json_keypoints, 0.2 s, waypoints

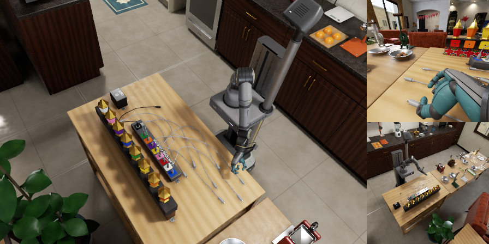R 343 387 63, 0 68 -73, 100 -6 -6, 14, tips 14 21 90, 14 58 91, 5 37 63. Base. Camera 1067 743 1444, -38 -46 -80, -81 58 5
{"arm": {"points": [342.3, 306.0, 151.5, 325.6, 388.6, 64.3, 359.7, 386.4, 62.4], "thumb": [14.0, 20.8, 90.2], "index": [14.1, 58.3, 91.4], "middle": [5.4, 36.8, 62.7]}, "base": [0.0, 0.0, 0.000]}

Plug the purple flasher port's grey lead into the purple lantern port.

{"arm": {"points": [346.5, 311.3, 121.1, 325.7, 393.8, 34.8, 359.8, 393.1, 32.6], "thumb": [13.5, 20.3, 90.2], "index": [14.4, 58.4, 91.4], "middle": [5.4, 36.8, 62.6]}}
